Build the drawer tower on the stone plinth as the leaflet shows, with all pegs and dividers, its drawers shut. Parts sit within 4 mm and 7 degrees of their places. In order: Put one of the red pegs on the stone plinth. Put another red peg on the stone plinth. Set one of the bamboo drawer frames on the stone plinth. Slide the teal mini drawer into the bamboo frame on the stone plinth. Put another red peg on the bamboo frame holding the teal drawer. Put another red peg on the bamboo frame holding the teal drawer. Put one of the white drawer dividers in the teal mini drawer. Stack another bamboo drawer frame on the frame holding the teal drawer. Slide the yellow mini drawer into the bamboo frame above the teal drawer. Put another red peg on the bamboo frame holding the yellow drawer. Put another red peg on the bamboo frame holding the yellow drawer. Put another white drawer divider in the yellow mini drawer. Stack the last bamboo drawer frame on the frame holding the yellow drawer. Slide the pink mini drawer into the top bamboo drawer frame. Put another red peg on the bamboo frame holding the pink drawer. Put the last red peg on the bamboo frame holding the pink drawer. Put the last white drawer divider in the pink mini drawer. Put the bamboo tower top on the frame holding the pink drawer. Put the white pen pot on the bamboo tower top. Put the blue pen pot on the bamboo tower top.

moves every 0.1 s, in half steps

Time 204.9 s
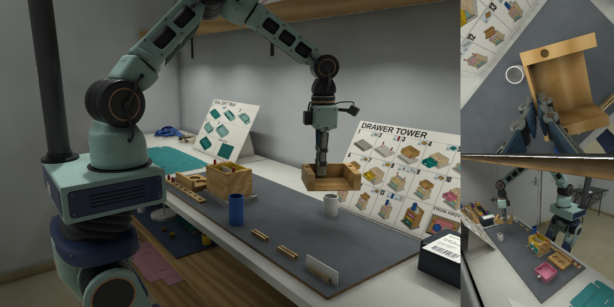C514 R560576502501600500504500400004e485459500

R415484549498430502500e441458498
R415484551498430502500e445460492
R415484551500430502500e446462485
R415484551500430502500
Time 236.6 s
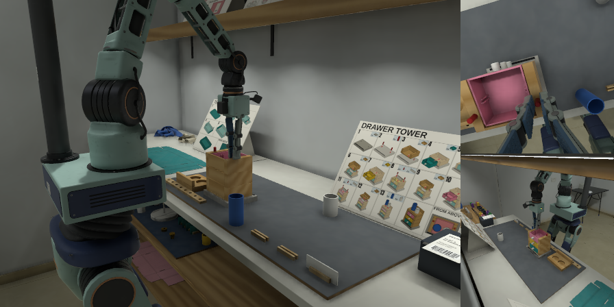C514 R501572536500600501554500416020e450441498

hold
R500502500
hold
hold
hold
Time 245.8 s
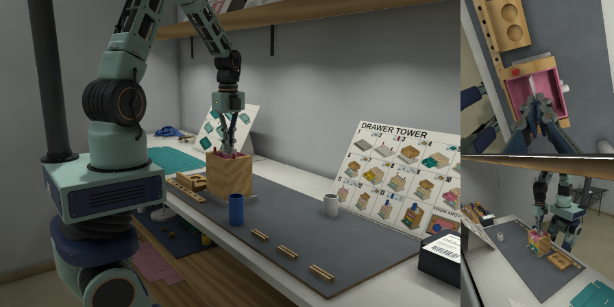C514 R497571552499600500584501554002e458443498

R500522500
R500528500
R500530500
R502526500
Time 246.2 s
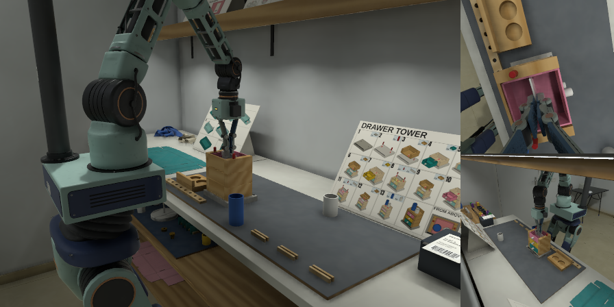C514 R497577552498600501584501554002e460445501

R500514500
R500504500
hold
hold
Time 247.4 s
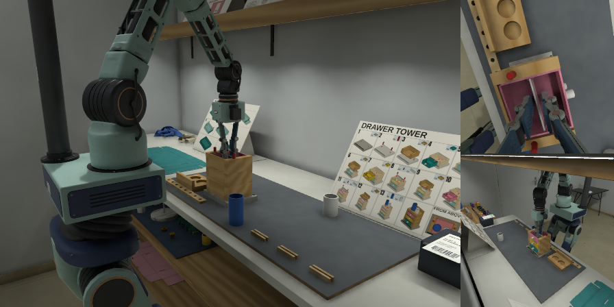C514 R497578552499600500584501554017e460446502

R498458502500500500513
R487442507
R470438517
R445450534
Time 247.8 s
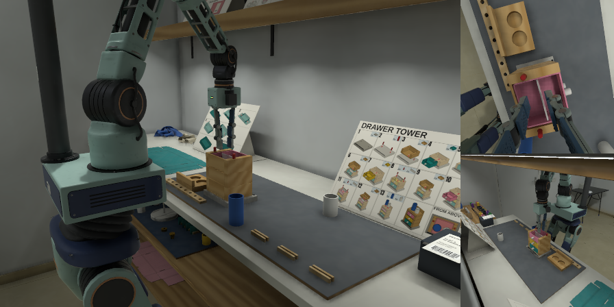C514 R492565554499600501584500554030e455442496

R423470548
R409492556500500498500
R407506556
R409524554
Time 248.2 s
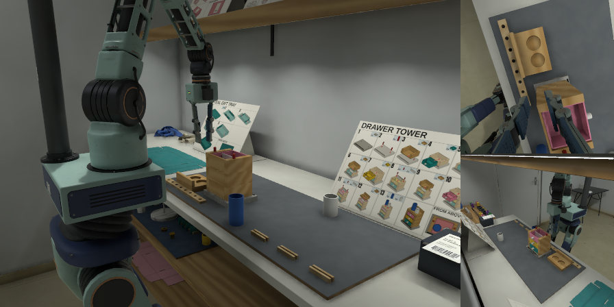C514 R473564566500600500584500554030e448441499

R417544553
R432566543
R445584532e486536564
R464596522
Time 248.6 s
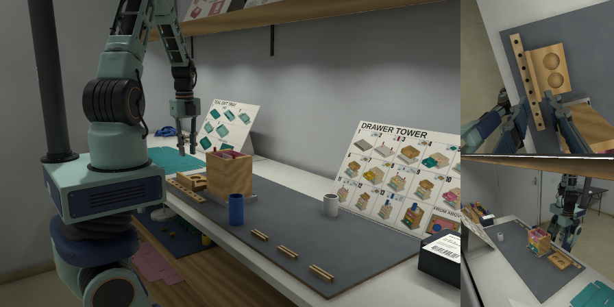C514 R459580574500600500584500554030e445447511

R481594514
R492572505
R498548500
R500524500
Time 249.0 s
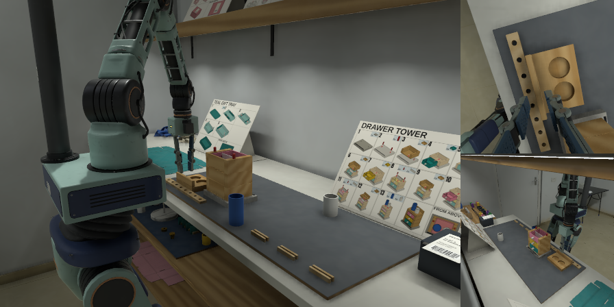C514 R457594575500600500584500554030e446455521

R500508500500500500500
hold
hold
R502510500500502500500
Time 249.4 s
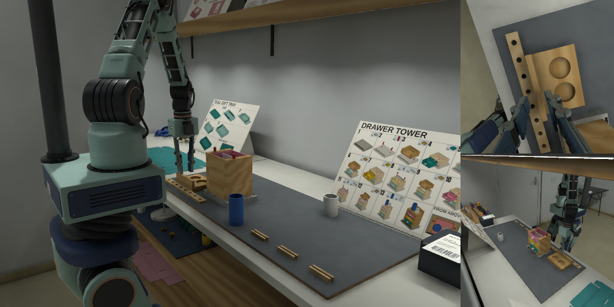C514 R457595576500600500584500554030e446456522

R504524500500504500500
R502536500
R502542500
R500536500
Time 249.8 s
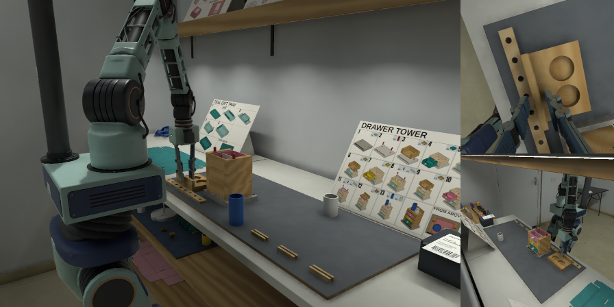C514 R457603575500600500585500553030e447460526

R500524500
R500510500
R500504500
hold
hold
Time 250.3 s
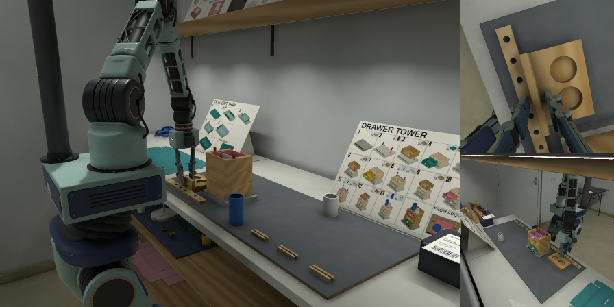C514 R457605575500600500585500553030e448462527

R500500500500500500470
hold
hold
hold
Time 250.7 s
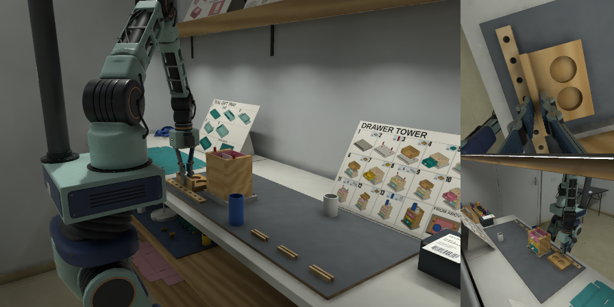C514 R457605575500600500585500553012e448462527

hold
hold
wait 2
R500480500
R500456500
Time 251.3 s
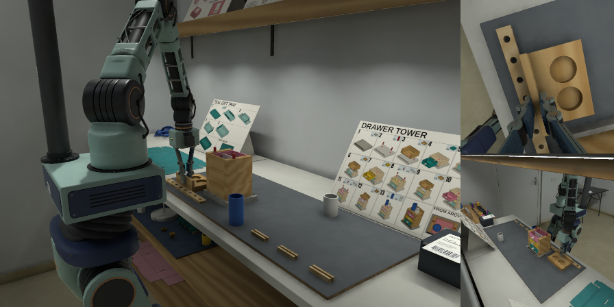C514 R457604575500600500585500553011e447461527

R500424500
R500402500
R500392498
R502392498500502500500
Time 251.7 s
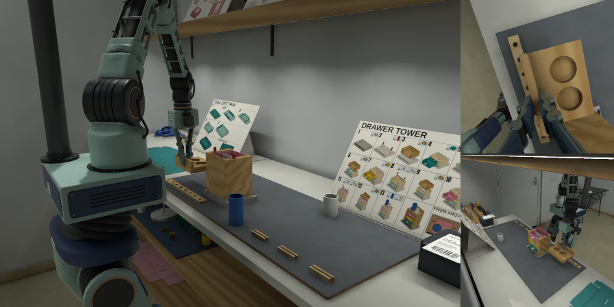C514 R457584575500600500585500553011e445450515

R504390498
R508388495
R516394482
R529402469
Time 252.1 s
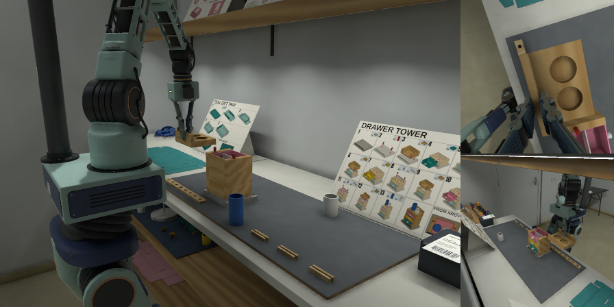C514 R459560574500600500585500552011e443442501

R547422451500498500500
R562444437
R573472426
R576494422498498500500
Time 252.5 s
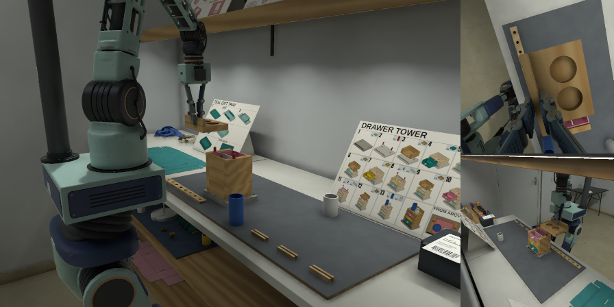C514 R472548561500600501585500553011e443436488

R573508424
R567514431
R547522451
R527528473
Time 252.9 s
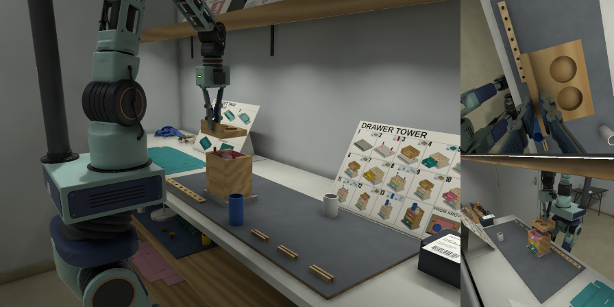C514 R486551546499600501584501554011e445435483

R509524491
R502514498500498498500
R500506498
R500502500
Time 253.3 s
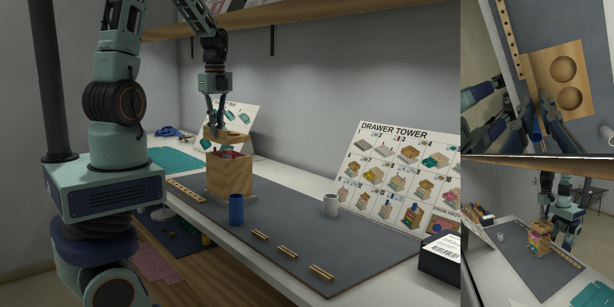C514 R487555545500600500584500555011e446436484

hold
hold
hold
hold
R504508496
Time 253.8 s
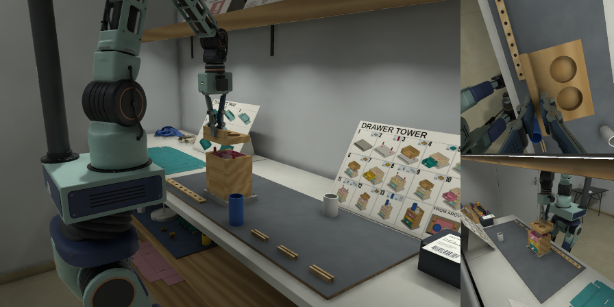C514 R487555545500600500584500555011e447436484

R507518489
R509520487
R509518487
R505516491
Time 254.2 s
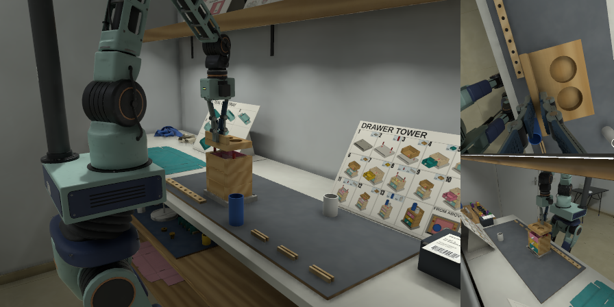C514 R489560542500600500584500555011e448436485

R502514496
R500514500
R500514500e497504512
R500514500
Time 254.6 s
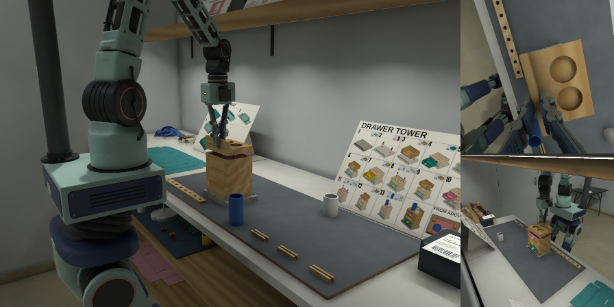C514 R489563542500600500584500555011e448437487

R500514502
R502514500
R502514500
R500508500
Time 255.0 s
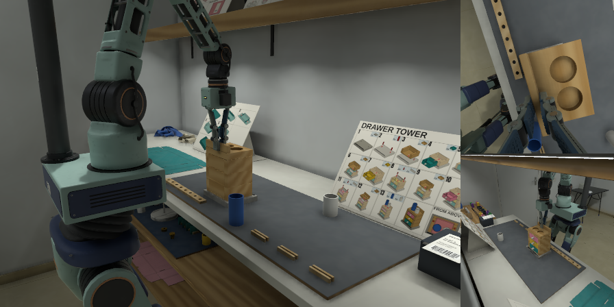C514 R490566542500600500584500554011e449438489

hold
hold
R500500500500502500514
hold
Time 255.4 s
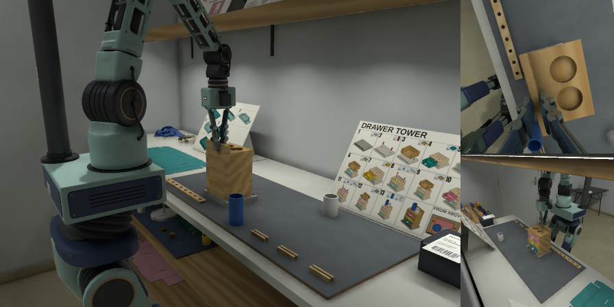C514 R490566542500600500584500554012e450438489

hold
hold
hold
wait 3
R500480500
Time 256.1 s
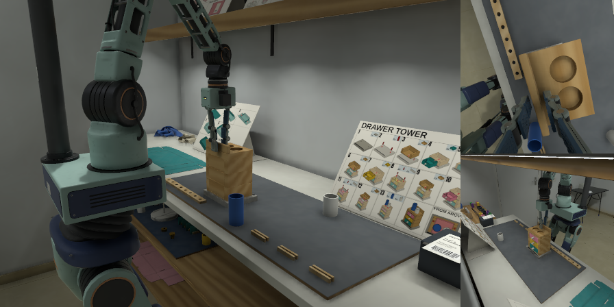C514 R490566542500600500584500554025e449438489

R502460500500500500539
R510444495
R523444490
R552460483
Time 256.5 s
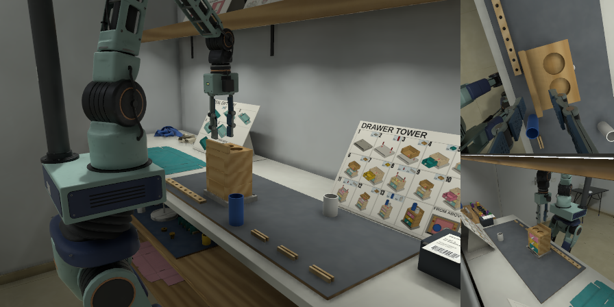C514 R493554541500600500584500554052e447436484

R580486472
R595510466
R599526464
R601534462
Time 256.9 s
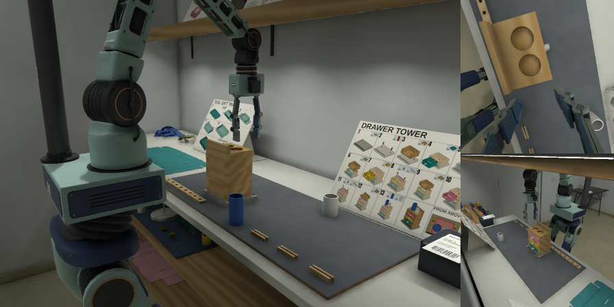C514 R514557534499600500584501554064e455438487

R599536464
R597536464500498498500
R595536464
R597536464
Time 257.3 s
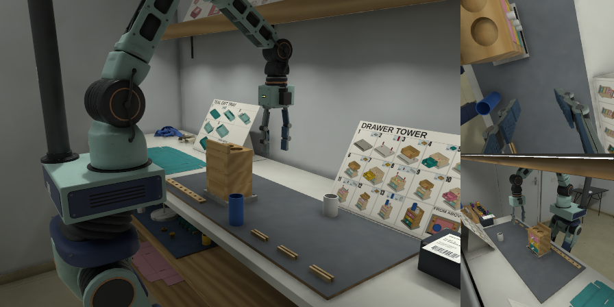C514 R536565526499600500584501555064e469445492

R597536466
R597538466
R595540464
R593544466
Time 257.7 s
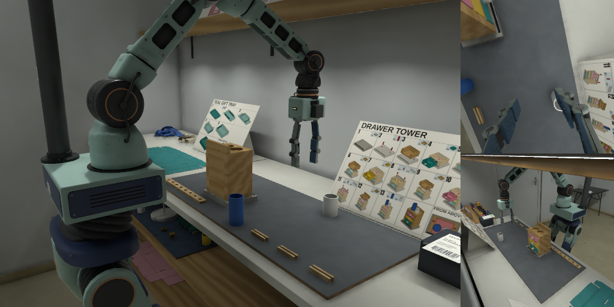C514 R557574518499600500584501555064e485456493

R591548469e565560505
R580558472
R564564477
R541560486
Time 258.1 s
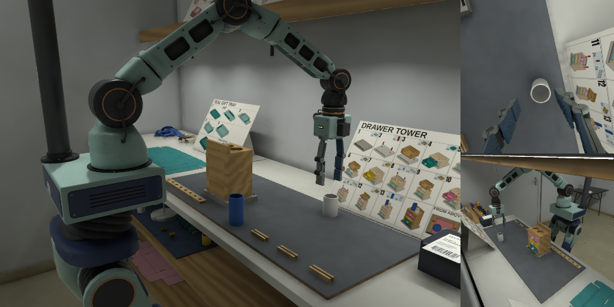C514 R573587512499600500584501554064e499470493

R516546496
R502522502
hold
hold
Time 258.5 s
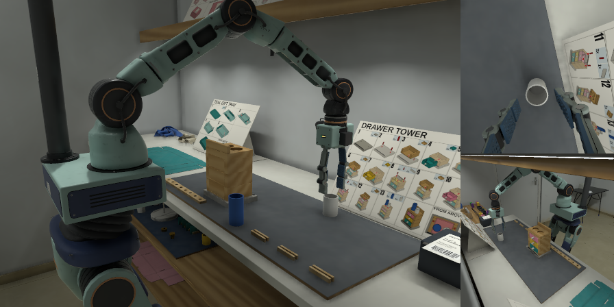C514 R574591512500600501584500554064e502474493

hold
hold
hold
R498500502
hold
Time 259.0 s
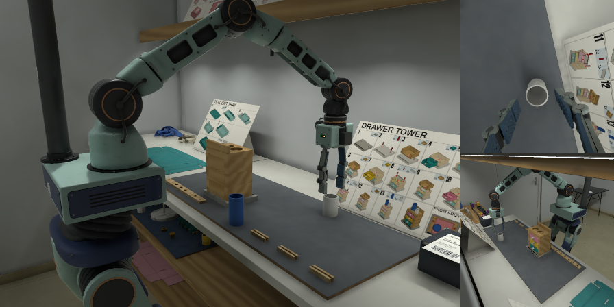C514 R574591512500600501584500554064e502474493

hold
hold
R500516500
R498532502
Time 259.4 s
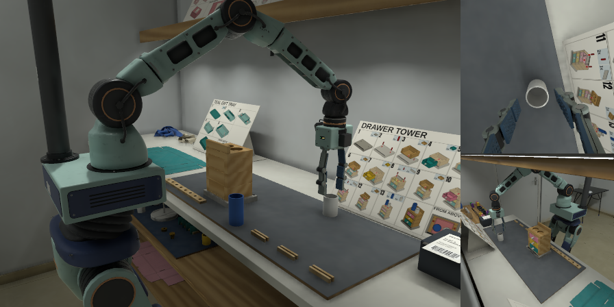C514 R574594512500600500584500554064e502474494

R498550502
R500558500
R500550500
R500534500
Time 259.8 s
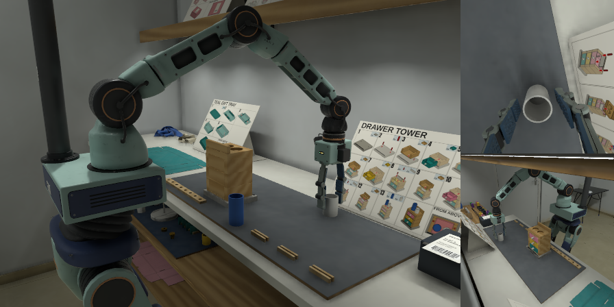C514 R573604512500600500584500554064e506480495

R500516500
hold
hold
hold
R500500500498500500460
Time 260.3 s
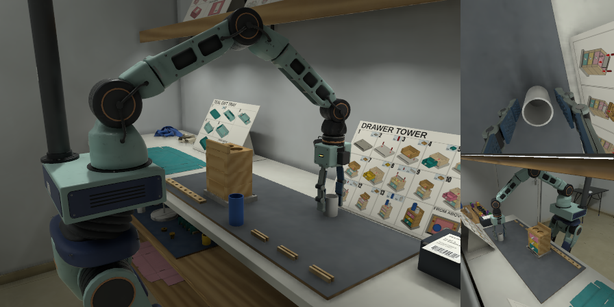C514 R573606512500600501584500554064e506481495

R500500500498500500460
R500500500500500500460
R500500498500500500460
R500500500500500500460
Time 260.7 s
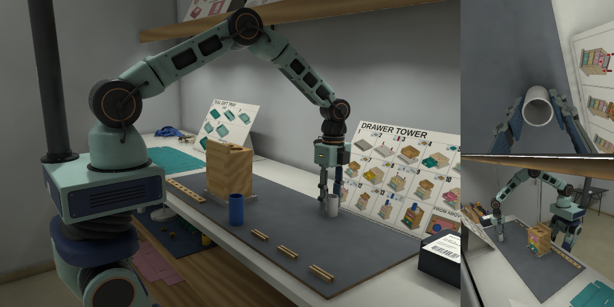C514 R573606512500600500584500554043e506481495

R500500500500500500490
R500500500500500500490
R500500500500500500490
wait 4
R500480500
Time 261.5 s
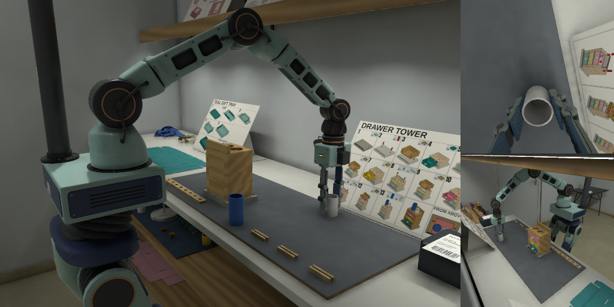C514 R573605512500600500584500554042e506481495

R500456500
R500424500
R496406500
R488394505e461446496
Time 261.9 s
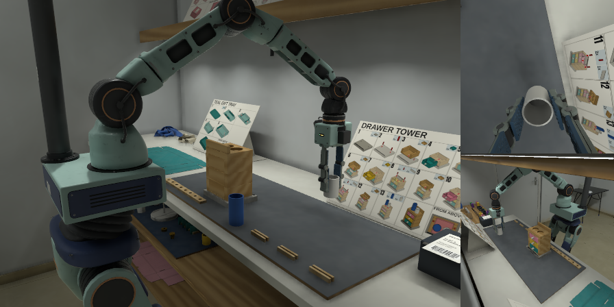C514 R573588512501600500584499554042e502473493

R479396512e456446501
R466400522e450444501
R451410529
R436422539
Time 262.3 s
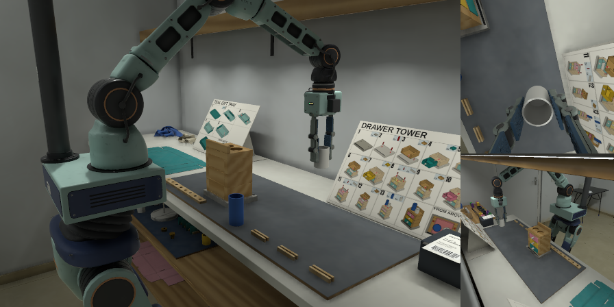C514 R564567518501600500584499554042e490460493

R424436546
R417452551
R411462553
R409468556
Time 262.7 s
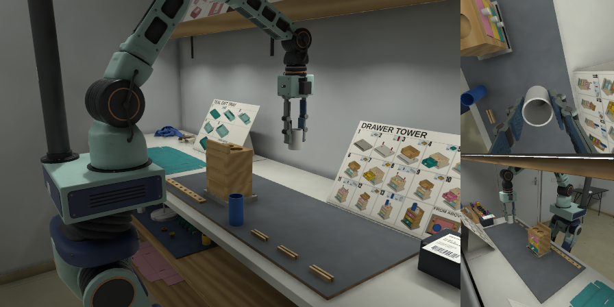C514 R548557527501600500584499554042e476449493

R411472553500500502500
R409472556
R409472556
R407472556
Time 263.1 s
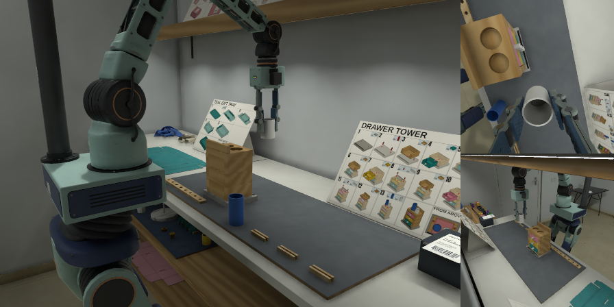C514 R525550541501600500584500554042e463443492

R407472556
R407476556
R411484555
R413500553
